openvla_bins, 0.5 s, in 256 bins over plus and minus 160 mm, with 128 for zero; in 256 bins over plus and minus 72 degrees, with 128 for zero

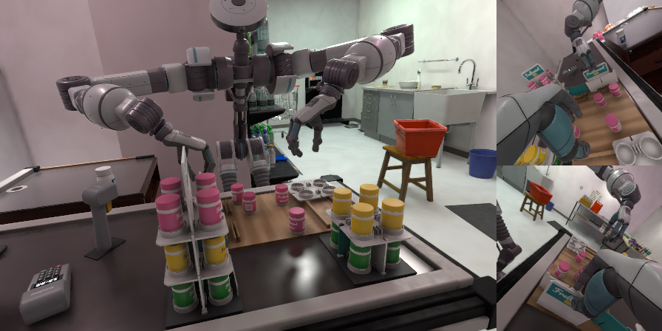R -165 31 933, 15 93 33, 98 -18 9, 14, tips 22 41 153, 30 75 154, 6 75 154. L 186 -56 903, 6 95 31, 90 -19 40, 54, tips 21 -21 153, 30 -95 155, 5 -95 155. Camera 469, -7 -95 -31

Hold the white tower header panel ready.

129 138 131 128 128 128 30 128 128 128 128 128 128 128 128 128 128 128 128 128 128 128 116 128 128 128 128 128 128 128 128 128
